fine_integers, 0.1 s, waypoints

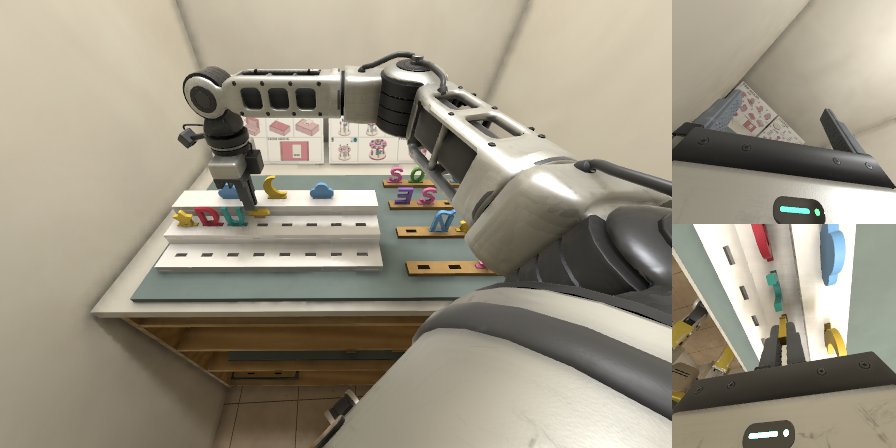R 517 -139 132, 0 0 -100, 79 -61 0, 8. L 458 83 763, 83 -54 -14, -38 -74 56, 110. Base. Head -38 44. Camera 105 -51 434, 57 -44 -69, -62 -79 0
51728,-13875,13247,-28189,-13859,57,830,45761,8325,76328,19450,312,14033,11000,0,0,0,-6636,7674

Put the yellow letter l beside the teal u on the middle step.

51717,-13862,13013,-28184,-13862,94,30,45773,8352,76314,19448,317,14030,11000,-48,2,-2,-6575,7649
